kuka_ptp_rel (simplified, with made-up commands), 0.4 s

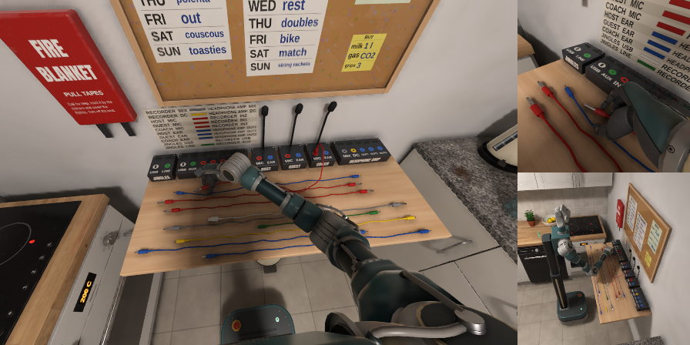R joints 38 12 -52 85 37 -57 37, 556 141 944, -15 40 -91, 93 36 0, 21, tips 14 21 125, 15 70 125, 6 44 74, -10 41 66, -21 39 60. Torso joints 831. Base. Head -7 52. Camera 129 -11 1546, 62 -7 -79, -12 -99 0

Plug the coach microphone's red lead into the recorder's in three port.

PTP_REL {A1 0.30, A2 -0.26, A3 0.03, A4 -0.55, A5 0.18, A6 0.06, A7 -0.21}
GRIP(11.3)
SET_thumb({thumb_x -0.1, thumb_y 4.7, thumb_z -0.1})
SET_index({index_x 0.1, index_y -5.2, index_z 0.0})
